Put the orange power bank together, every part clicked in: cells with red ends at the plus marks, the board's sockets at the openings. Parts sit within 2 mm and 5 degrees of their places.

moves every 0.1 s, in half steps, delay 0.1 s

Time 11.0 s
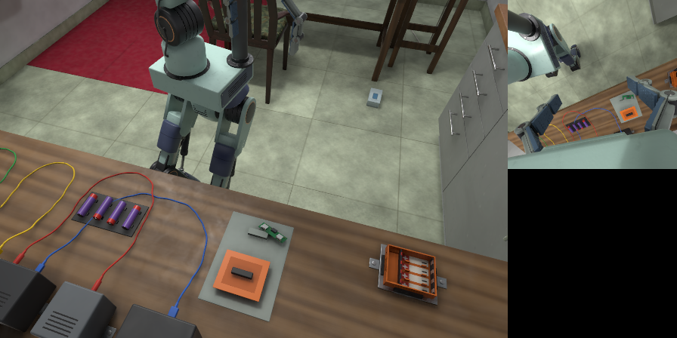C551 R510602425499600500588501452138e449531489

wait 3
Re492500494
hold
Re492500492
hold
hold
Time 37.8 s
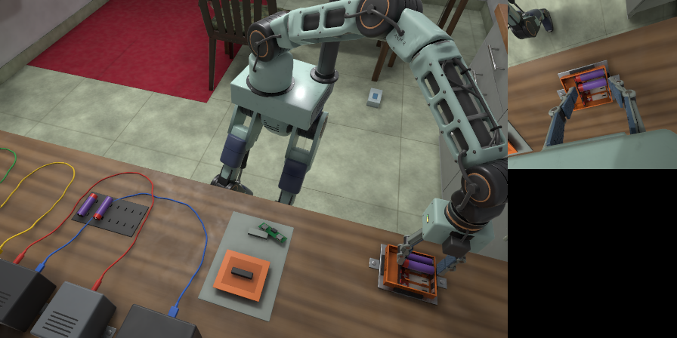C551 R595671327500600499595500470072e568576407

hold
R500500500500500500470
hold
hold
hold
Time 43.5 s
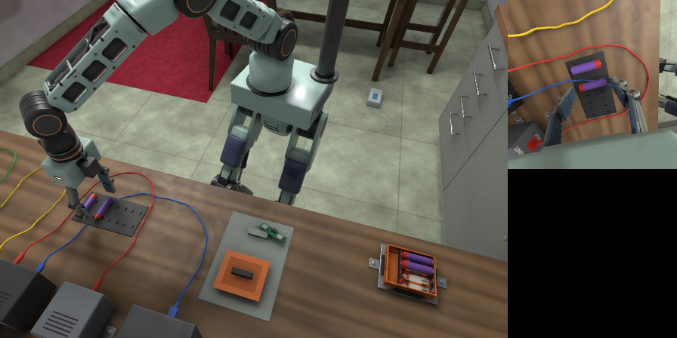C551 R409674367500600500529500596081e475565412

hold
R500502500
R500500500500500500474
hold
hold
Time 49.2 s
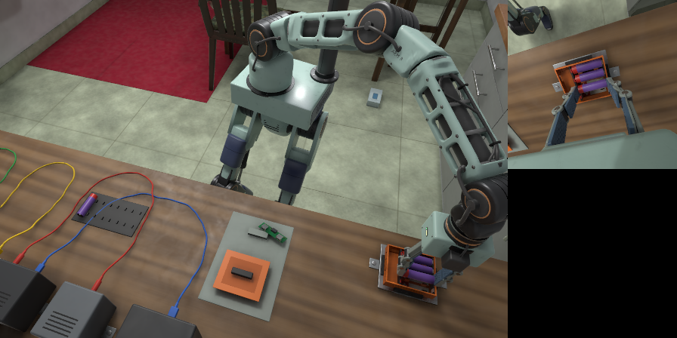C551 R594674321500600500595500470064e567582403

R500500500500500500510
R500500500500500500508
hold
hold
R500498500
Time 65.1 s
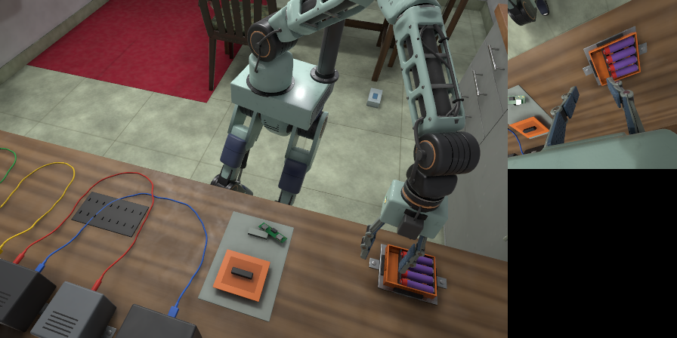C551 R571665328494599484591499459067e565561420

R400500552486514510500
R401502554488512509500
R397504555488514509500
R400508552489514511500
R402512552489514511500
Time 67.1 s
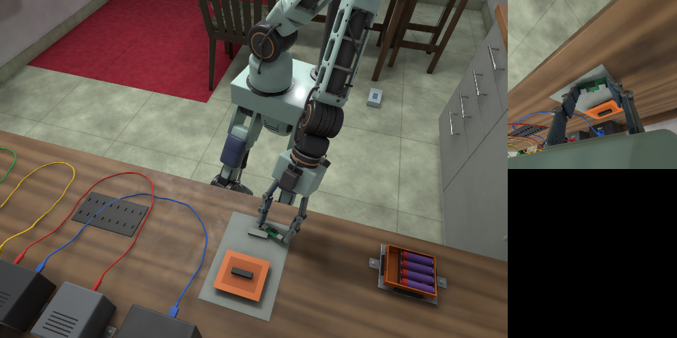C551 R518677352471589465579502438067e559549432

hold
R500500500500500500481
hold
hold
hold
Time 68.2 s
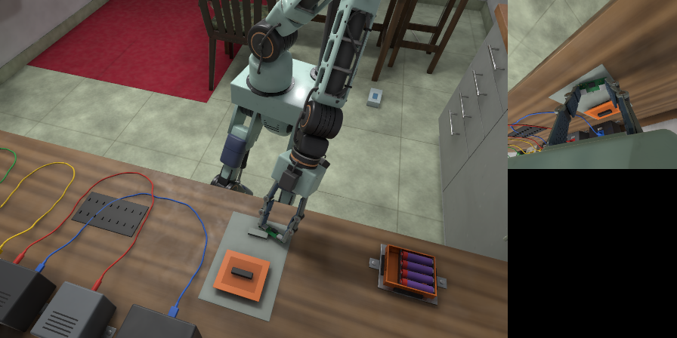C551 R518677352471589465579502438057e558549432

R528452490507524494500e525504522
R554458479511544489500e548526501
R585468468514554484500e555542483
R600480464512554482500e549552468
R605488461509552481500e538554458
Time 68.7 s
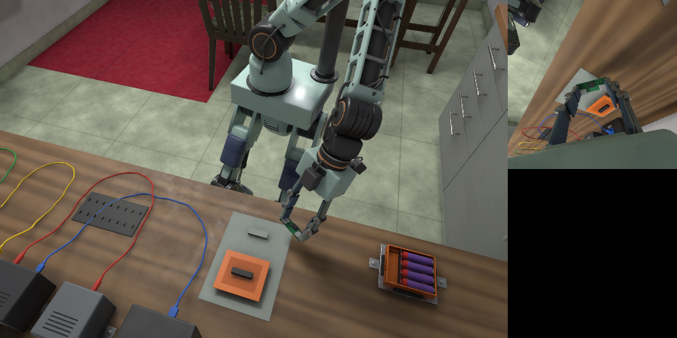C551 R532666347471594482555501416057e566552434

R609492460507552479500
R609498460507550479500
R607502460504550478500
R607506458500550477500
R605510459498550478500
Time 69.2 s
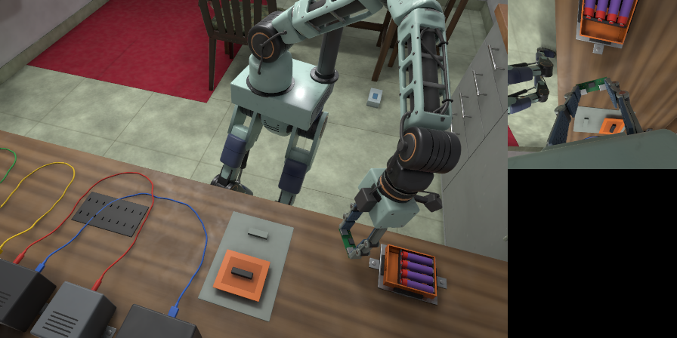C551 R561665336484599500509501400057e574567422

R600514462496550478500
R586520466497546480500e510540475
R554526477496532486500
R527528486497518490500
R509518495496508495500
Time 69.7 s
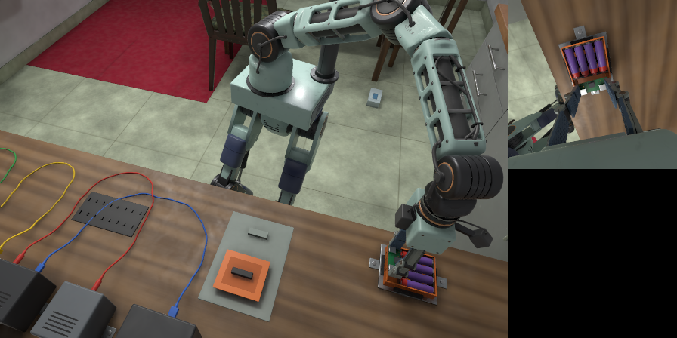C551 R582670328498600501472500404057e576579413

hold
R500500500500500500500
hold
hold
R498504501
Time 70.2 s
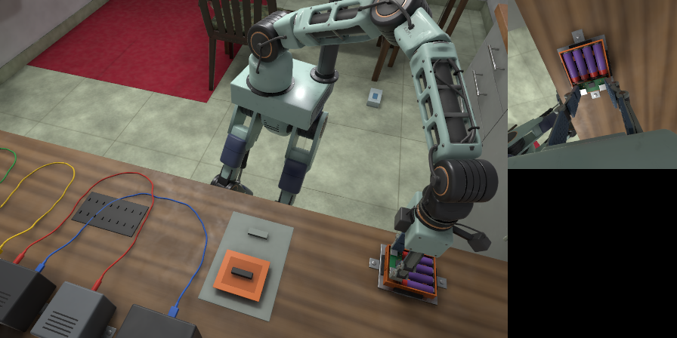C551 R583671328500600500470500405057e576579413

R499506502501498502500
R501508502
R502508499
R500506500
R498506501
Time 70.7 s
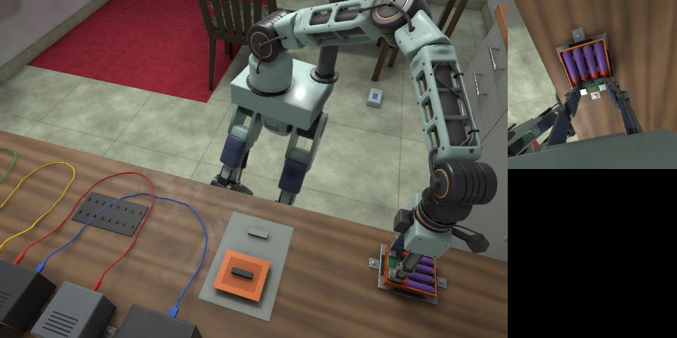C551 R583673328499600500471500404057e577580413

R498510501
R500514500
R500514500
R500510500
R500506500
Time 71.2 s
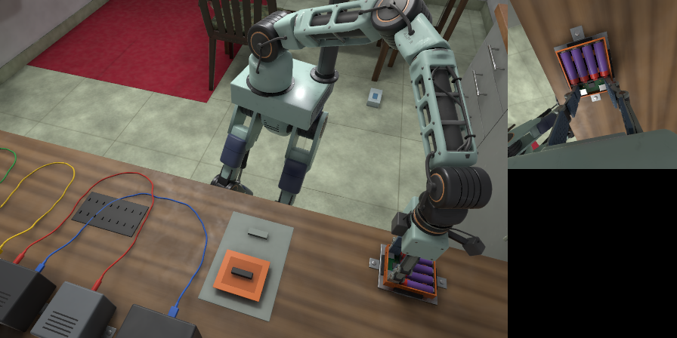C551 R583676328499600500471500404057e577581412

hold
hold
R500502500500500500510
R500502500500500500504
R500498500
R500492500
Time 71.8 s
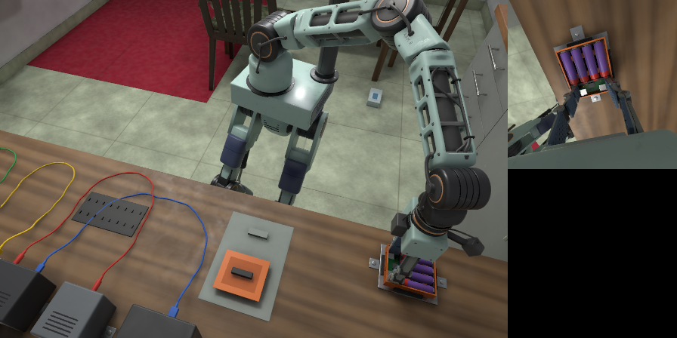C551 R583676328499600501471500404060e577581412

R500490500499500498500
R500492500
hold
hold
R500498500500500500473
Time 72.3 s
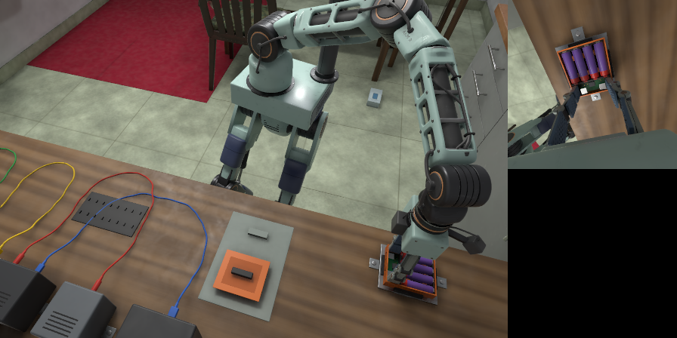C551 R583675328500600500471500404061e577580412

hold
hold
hold
hold
hold
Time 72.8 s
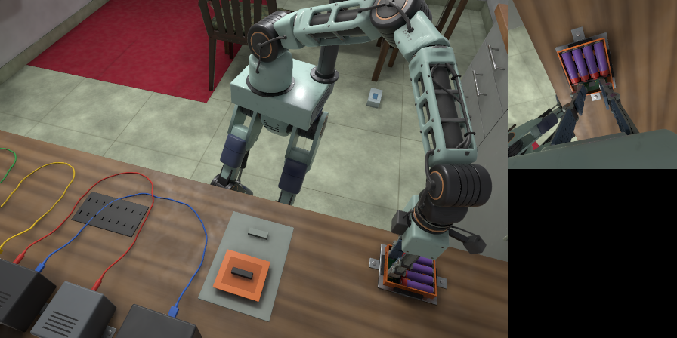C551 R583674328500600500471500404034e576580413

R500506500
R500514500
R500520500
R500530500
R500534500
R500532500501500502500
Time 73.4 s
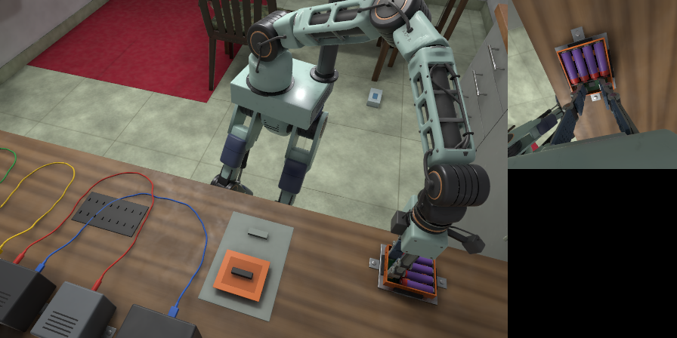C551 R583675328500600500471500404034e577580412

R499532498
hold
hold
R500500500
R496470499
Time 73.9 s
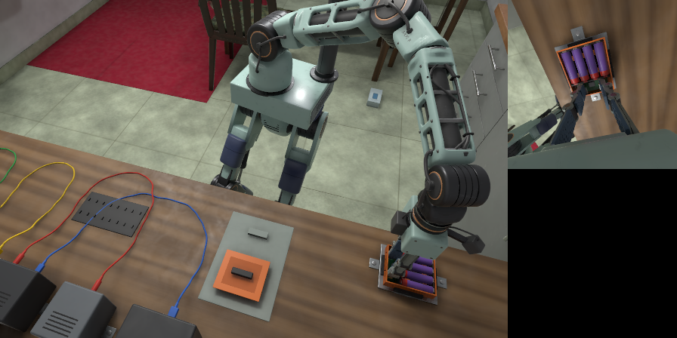C551 R583675328500600500471500404034e577581412

R470444498
R439436496e478464504
R411454493e470466498
R394470492e462470492
R382478493e458474484
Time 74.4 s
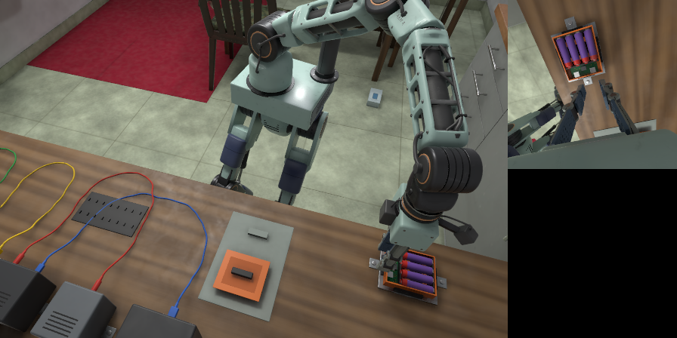C551 R571664327500600500471500404034e572573413

R378484492e455478481
R379490492e454484477
R379496492e454490475
R381498491e453494471
R382502493e452498470
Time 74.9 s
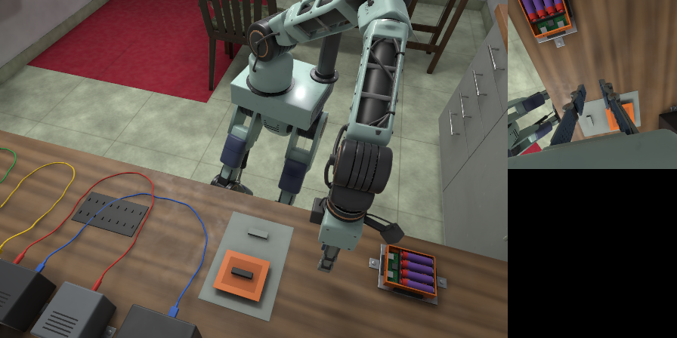C551 R538660325500600500471500404034e560568408

R382506493e450504468
R384510492e447508467
R392516492e450512468
R409522494e457516470
R439528496
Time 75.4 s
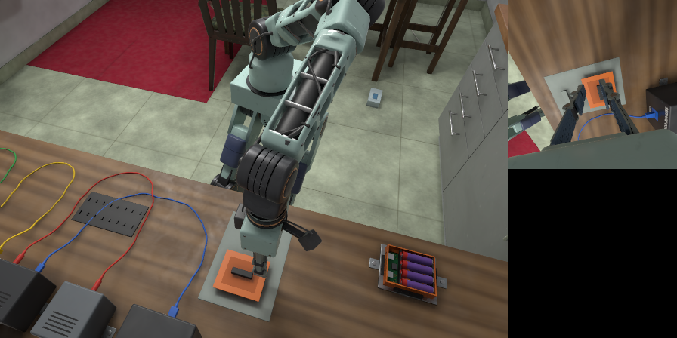C551 R507662323501600500471500404034e545569399

R468530496
R489520499
hold
hold
hold
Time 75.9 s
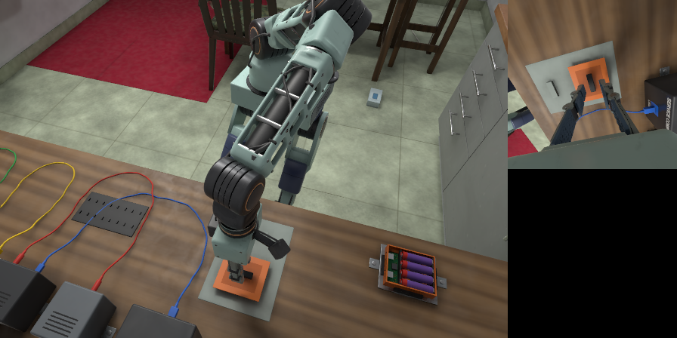C551 R498668323500600500471500404034e541572396

R501516502
R501532504501502502500
R501536502
R500528500
R500516500
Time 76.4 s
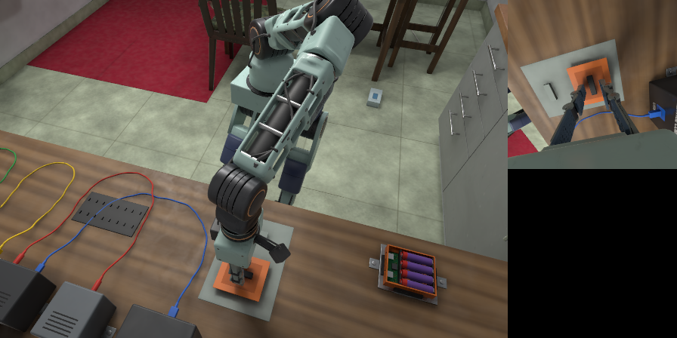C551 R498673323499600500470500405034e542574395

R501508502
hold
hold
R501500498
R501500498500500500466
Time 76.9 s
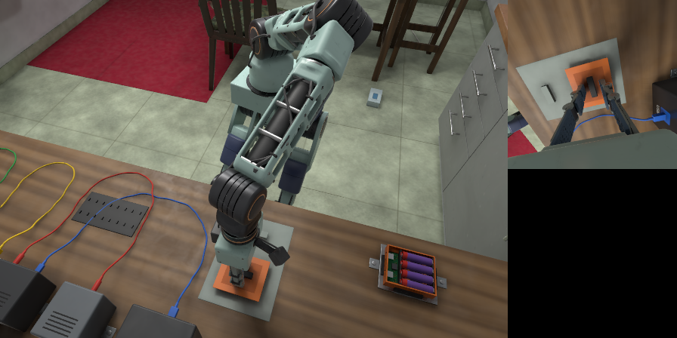C551 R498675324499600500470500405034e542574394

R500500500
hold
hold
hold
hold
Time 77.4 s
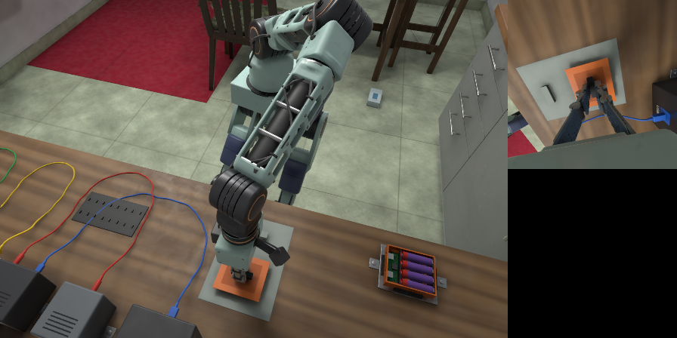C551 R498675323499600500470500405013e542575394

hold
hold
R500486500
R506470500
R534454501
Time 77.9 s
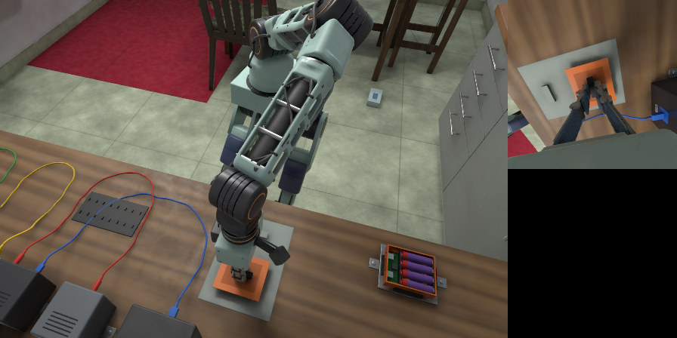C551 R498673323499600500470500405013e542574394

R565448503
R596456503500500500500e549480534
R615470504e558488536
R623482503e557494534
R626486505e552498531
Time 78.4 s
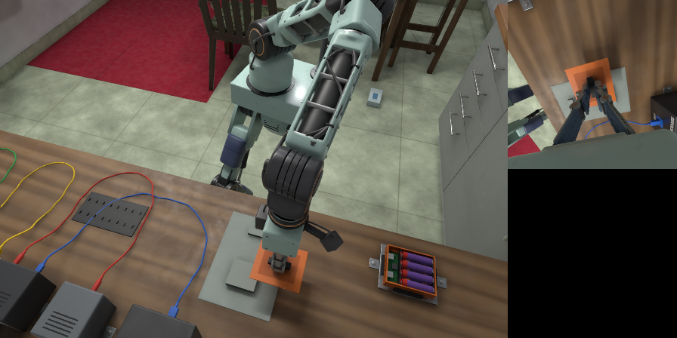C551 R521662324499600500470500405013e551569402

R628492504e550504530
R626496505e546510525
R628500504e545514521
R625502503e542518517
R627506502e539524514
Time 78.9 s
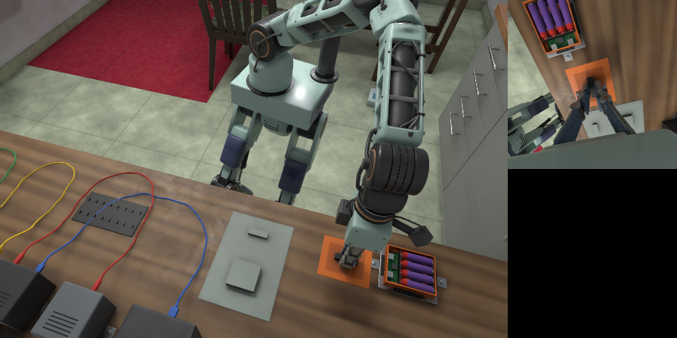C551 R556661325499600500470500405013e565570410

R625510503e538530510
R613516504e535532505
R599524504e527532501
R566530500e518528499
R535530499e512520497
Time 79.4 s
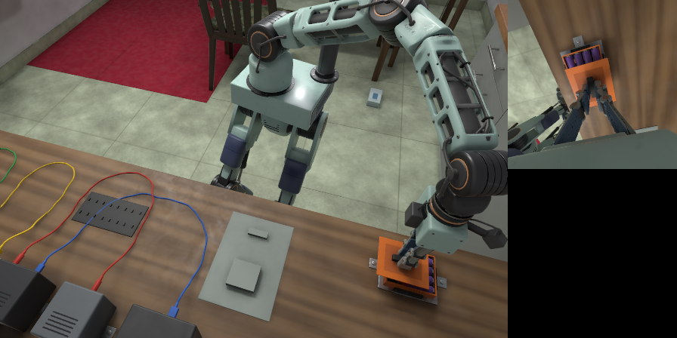C551 R586665326499600500470500405013e575579412

R510520499e506510498
hold
R498500501499500498500
hold
R500500500
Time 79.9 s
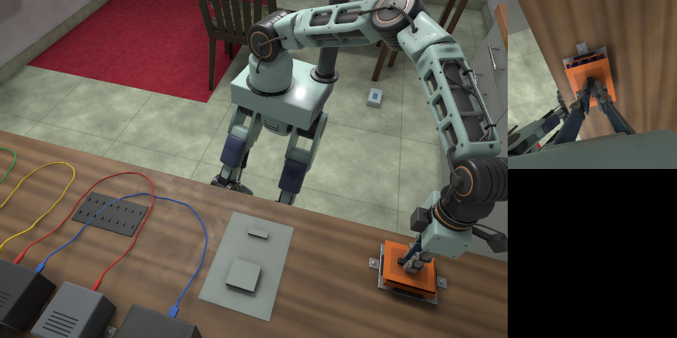C551 R589669326500600500470500405013e577581412

R502500499
R508506498501498502500
R514512498
R514514498
R510510497
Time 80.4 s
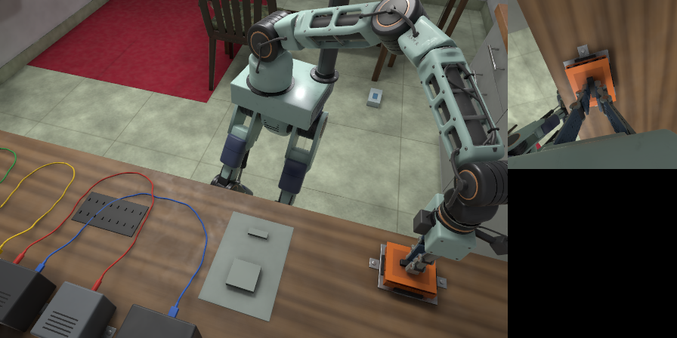C551 R590670326499600500471500404013e577583411

R504510499
R500512500
R498508501
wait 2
R500512500
R500518500
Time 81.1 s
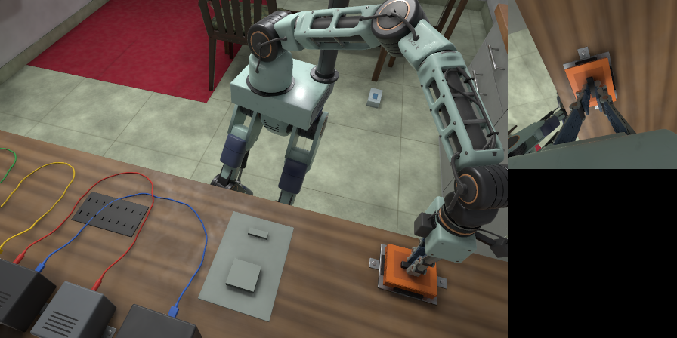C551 R591672325499600500471500404013e578584411

R500526500
R500530500
R500530500
hold
hold
R500516500
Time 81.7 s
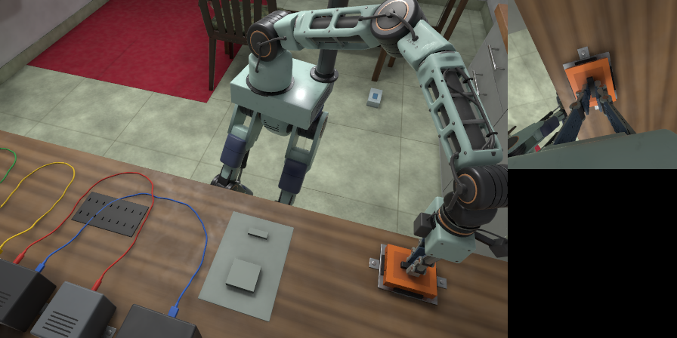C551 R591673325499600500471499404013e578585410

R500506500500500500523
R500502500
hold
hold
hold
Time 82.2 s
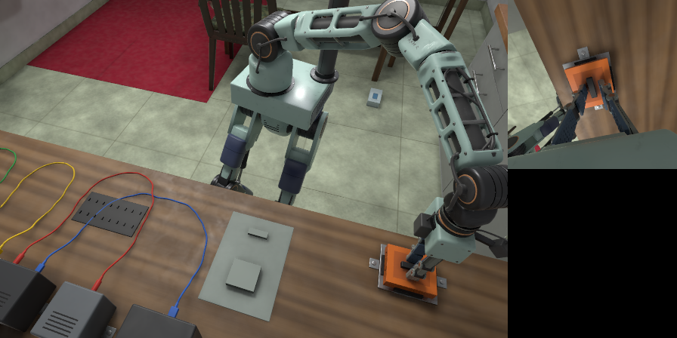C551 R591673325499600500471499404035e578584411

hold
R500498500500500500504
R500480500
R500456500500500500522
R500428500
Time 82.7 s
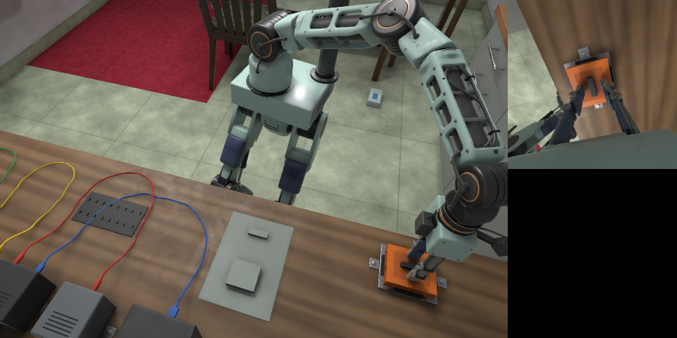C551 R591670325499600500471499404041e577583411

R500412500500500500535
R500406500e486478502
R500410500
R500432500
R500454500
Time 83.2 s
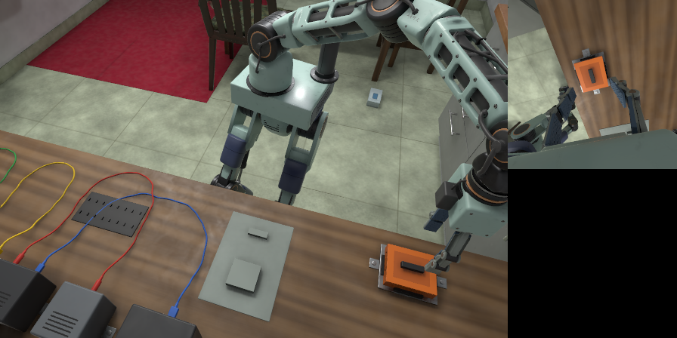C551 R592647325499600499471499404080e574577412

R500480500
hold
hold
hold
hold
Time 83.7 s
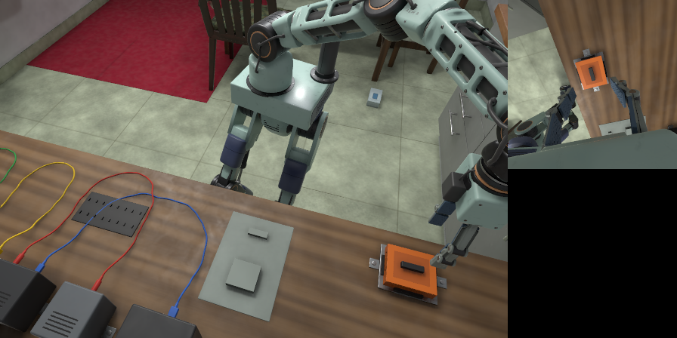C551 R591643325499600500471499404080e572575411

hold
hold
hold
hold
hold
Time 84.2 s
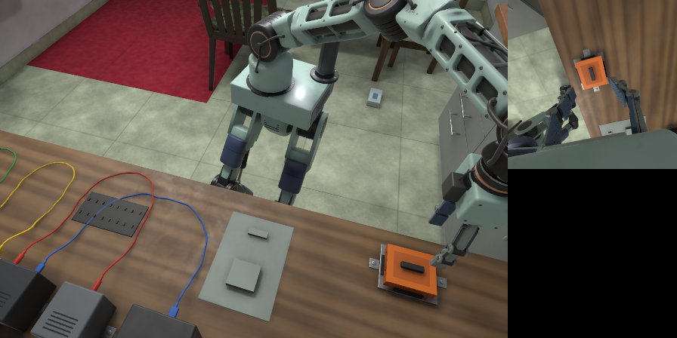C551 R591643325499600500471499404080e572576411

done
